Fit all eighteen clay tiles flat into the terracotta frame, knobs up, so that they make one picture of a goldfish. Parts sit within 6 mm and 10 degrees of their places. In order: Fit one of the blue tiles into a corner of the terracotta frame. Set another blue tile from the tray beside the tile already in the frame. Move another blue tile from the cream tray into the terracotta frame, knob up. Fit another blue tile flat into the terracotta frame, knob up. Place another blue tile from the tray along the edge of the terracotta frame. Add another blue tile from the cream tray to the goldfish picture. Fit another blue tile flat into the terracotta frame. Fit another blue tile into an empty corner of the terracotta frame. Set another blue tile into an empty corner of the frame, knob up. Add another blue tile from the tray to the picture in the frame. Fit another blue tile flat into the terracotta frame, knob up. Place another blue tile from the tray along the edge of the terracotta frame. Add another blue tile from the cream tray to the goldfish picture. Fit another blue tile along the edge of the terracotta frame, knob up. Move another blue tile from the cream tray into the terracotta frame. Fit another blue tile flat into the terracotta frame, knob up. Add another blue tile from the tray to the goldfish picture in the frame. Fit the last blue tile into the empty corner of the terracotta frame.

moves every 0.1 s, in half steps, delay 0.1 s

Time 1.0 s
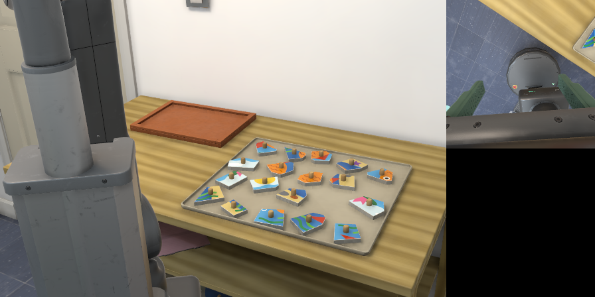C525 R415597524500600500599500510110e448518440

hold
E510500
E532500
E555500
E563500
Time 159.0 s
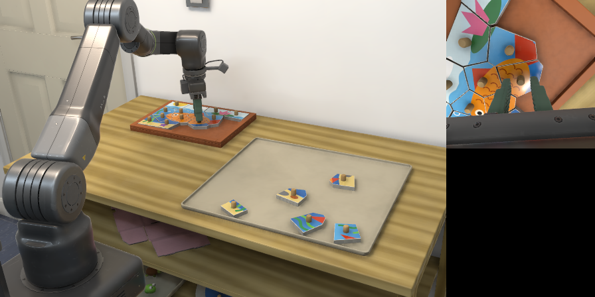C525 R470658640500600500518500402028e431564564

R523450457500484500500
R534466436500478500500
R545484417500476500500
R552494407500476500500
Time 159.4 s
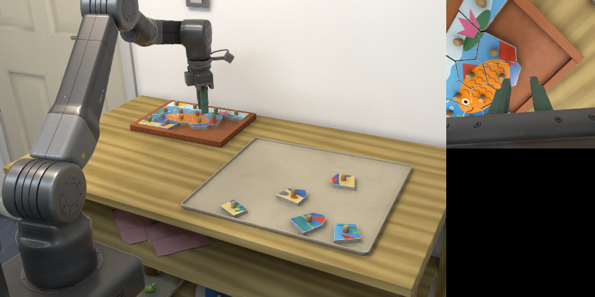C525 R477650630500600501531500405028e433556557

R551498403500474500500
R551498403500474500500
R552498404500474500500
R552498404499474498500
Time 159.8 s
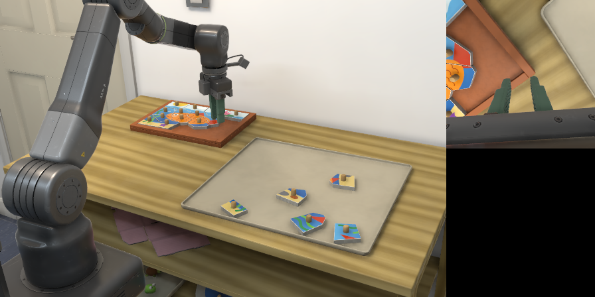C525 R488650609500600501548501412028e438547545

R552498404499476498500
R551498403498476501500
R552500404498474501500
R552500404499474498500
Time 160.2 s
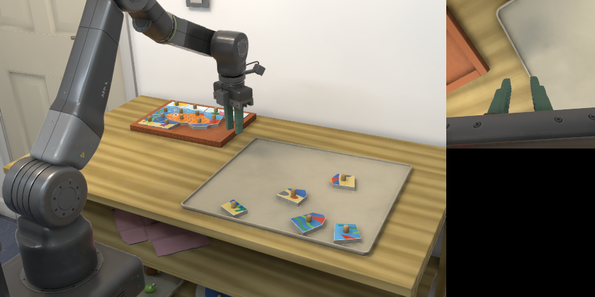C525 R499650588499600501564501423028e443541535

R551498405499474498500
R550498404500474500500
R551498403500476500500
R552498404499476498500
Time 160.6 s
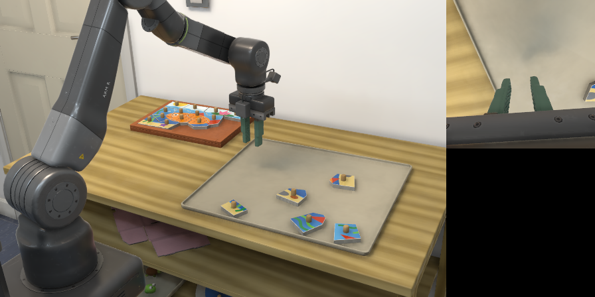C525 R511650568499600501578501437028e448538525

R551498405499474498500
R551500405499474498500
R550500404499474498500
R550498404500474500500
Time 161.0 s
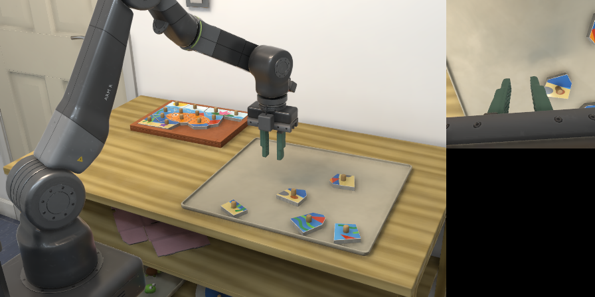C525 R522650547500600501588500453028e454536516

R551498405500474500500
R552500404499476498500
R551500405499476498500
R550498404499474498500
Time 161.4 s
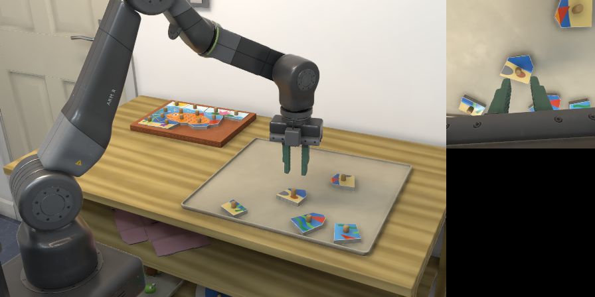C525 R534650527500600501596501470028e460537508

R550496404499474498500
R551498405499474498500
R549502409500474500500
R544506413500476500500
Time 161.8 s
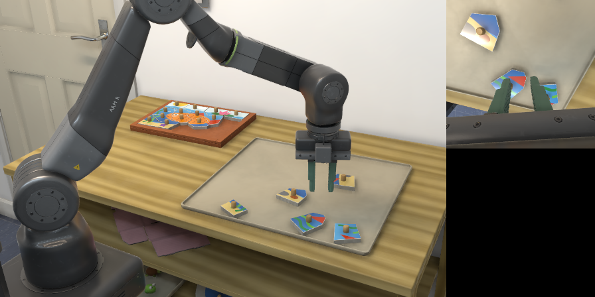C525 R545650506500600501599500490028e467539499

R538516425499476498500
R529534442499478498500
R519540463499482498500
R510532480499490498500
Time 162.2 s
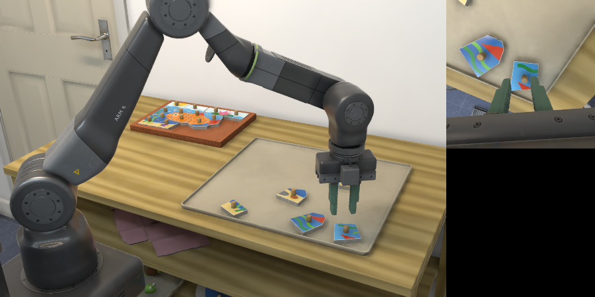C525 R553656492500600501600500507028e475544493

R501518492499496498500
R498506497500498500500
hold
hold
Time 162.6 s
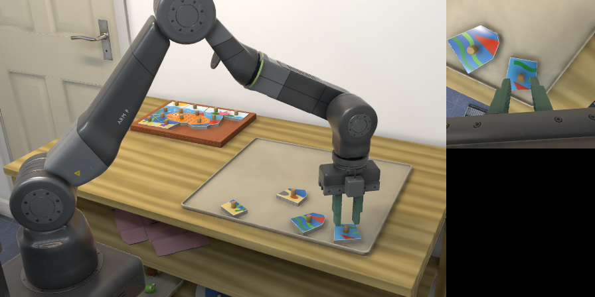C525 R554659490500600501599500511028e478546492

hold
hold
hold
R497498502
R495498504
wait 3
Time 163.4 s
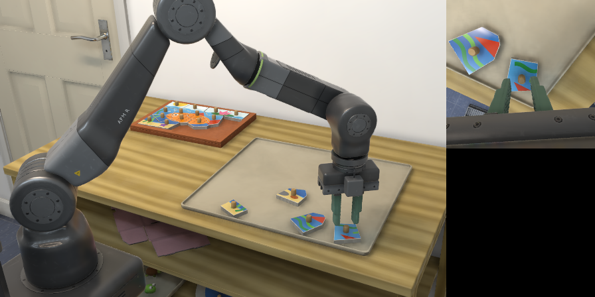C525 R554659490500600501599500511028e478546492

R499510498
R500520497
R500522497
R500516500
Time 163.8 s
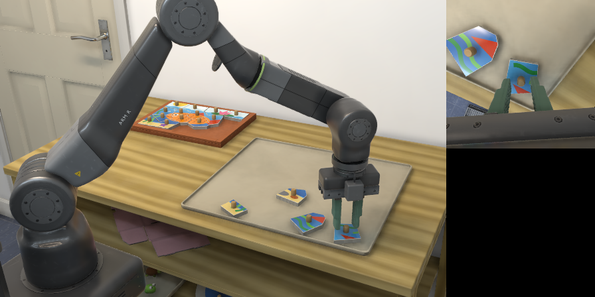C525 R554662490500600501599500511028e480547492

R498508501
hold
hold
R497498500500500500479
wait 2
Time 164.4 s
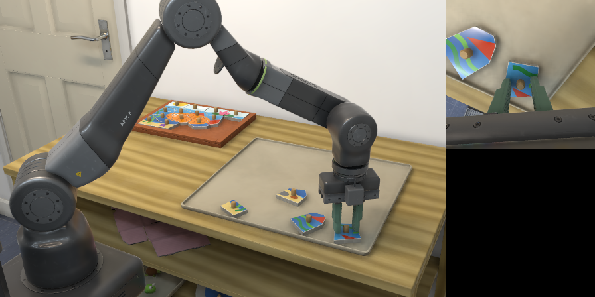C525 R554664490500600501599500511028e481549492

hold
hold
hold
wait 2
R497480500
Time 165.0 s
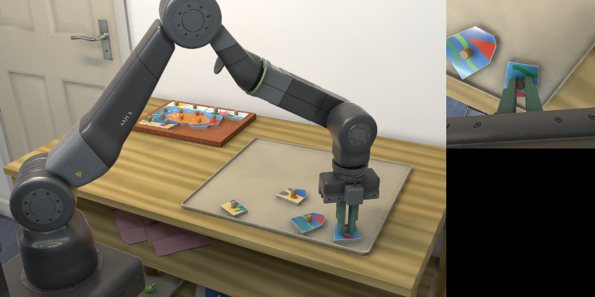C525 R554664490500600501599500511011e481549492

R497460502499502498500
R493444513499508498500
R485440529500518500500
R476450557500526500500
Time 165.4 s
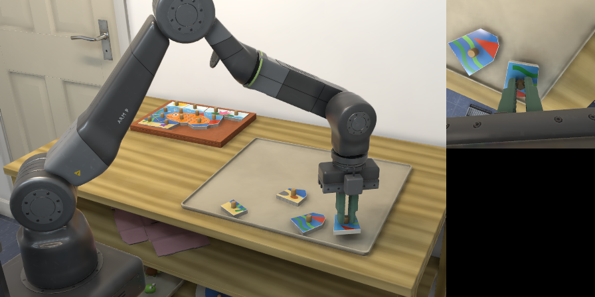C525 R554657491500600500600500508011e477545493

R465468580501532502500
R461486593501534502500
R459496597500534500500
R457498601500534500500
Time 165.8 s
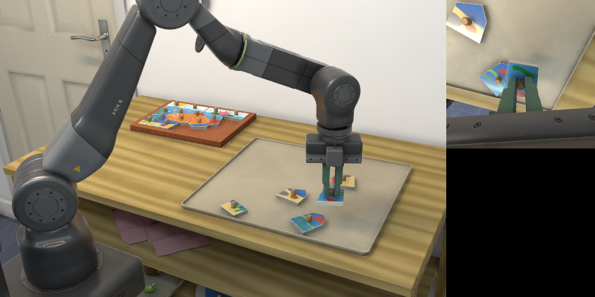C525 R547650507500600500599500485011e470541499

R457498601502534499500
R457498601503534500500
R457498601501536502500
R457496601500536500500
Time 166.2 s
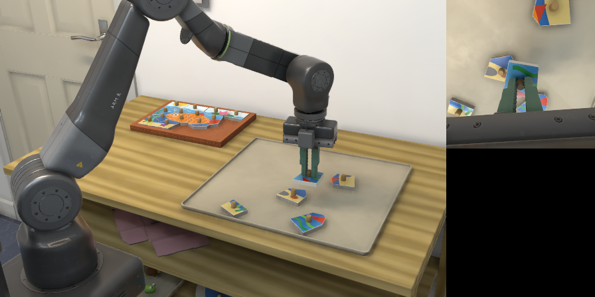C525 R539650529500600500592500461011e464540508

R457498601500534500500
R457498601502534499500
R458498600503534500500
R458496600503536500500
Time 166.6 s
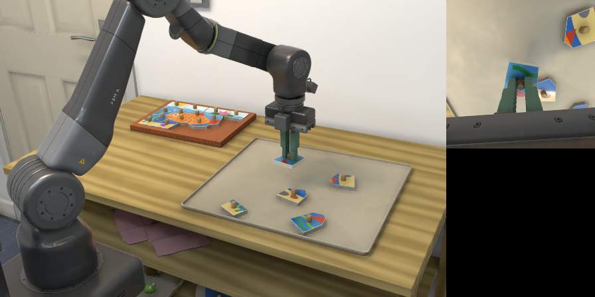C525 R530650551500600500579500438011e459540518

R457498601500536500500
R457498601500534500500
R457498601501534502500
R458496600503534500500
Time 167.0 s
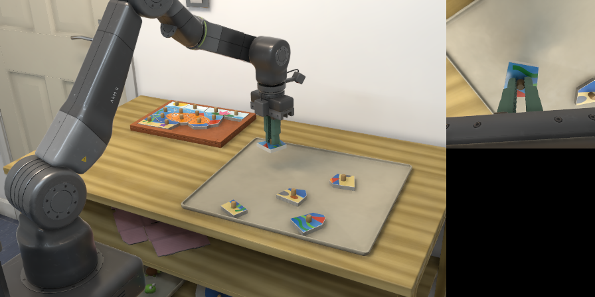C525 R521650573500600500560500420011e455543528

R458498600502534499500
R457498601500536500500
R457498601500536500500
R458498600502534499500
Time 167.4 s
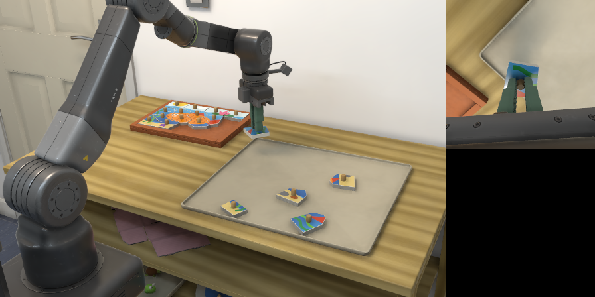C525 R512650595500600500537500407011e451549539

R458498600503534500500
R458498600503534500500
R458498600500534500500
R461502593500534500500
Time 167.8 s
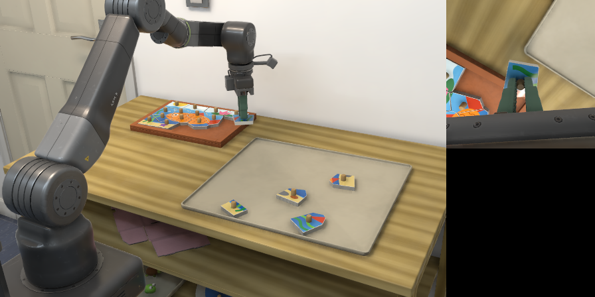C525 R503649617501600501512501401011e447557551

R465508585502534499500
R472522569502532499500
R478534550501528502500
R486534528501520502500
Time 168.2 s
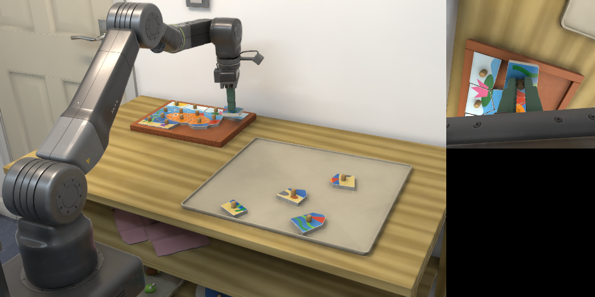C525 R496652636501600500487500401011e444569562

R494524512502510499500
R500510503502504499500
R499502498
R500498497
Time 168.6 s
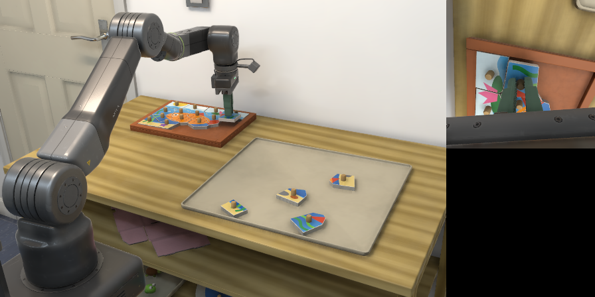C525 R494658641501600500477501403011e444574566

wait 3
R500498497
R502498496
hold
hold
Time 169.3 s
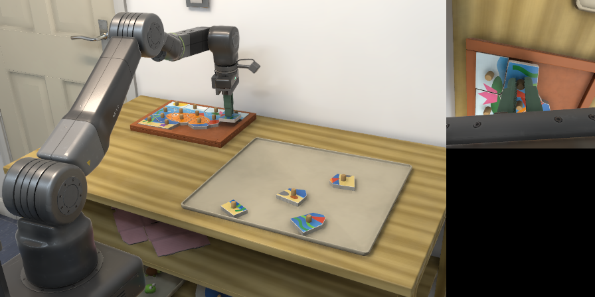C525 R494658640501600501477501403011e444574565

R499498498
hold
R499500498
R497504500498500501500
R497508500
R499512498
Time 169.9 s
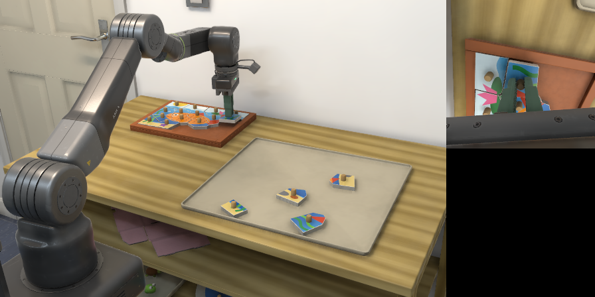C525 R494659640500600500477500403011e444575566

R499514496
R500514497
R499508498
R499502498
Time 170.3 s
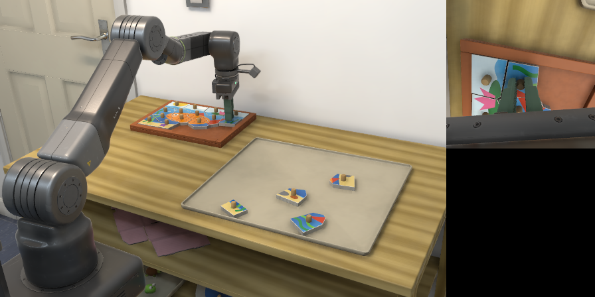C525 R494662640500600500477500403011e444576566

hold
hold
R500498497501500502517
hold
hold
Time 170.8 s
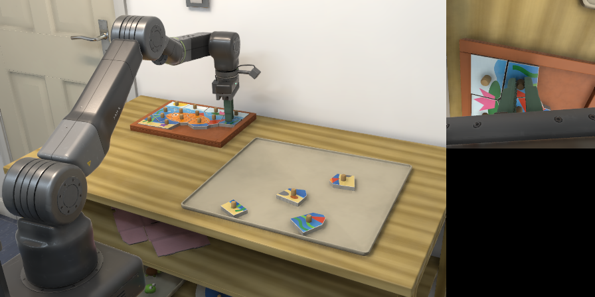C525 R494662640500600500477500403011e445576566

hold
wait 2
R499490498
R499474498
R504456492500496500500
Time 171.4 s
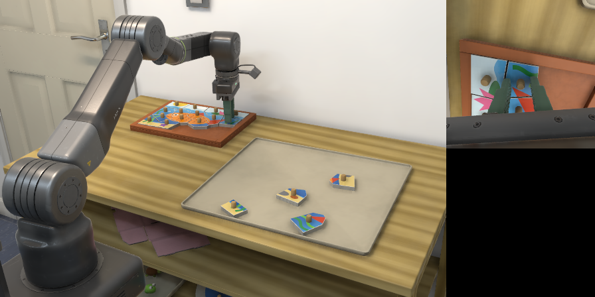C525 R494661640500600500477500403028e445576566

R514444479500488500500
R528448458500482500500
R544466436500474500500
R556484419500470500500
